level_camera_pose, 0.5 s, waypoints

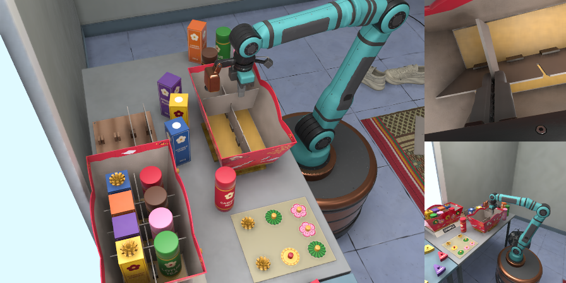R 106 1048 1092, -1 100 0, 28 0 -96, 2. Base. Camera 1188, 0 77 64, 100 -1 0
R526762523499600500528500404002 B500500500

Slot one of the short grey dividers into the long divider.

R526776523500600500528500404000
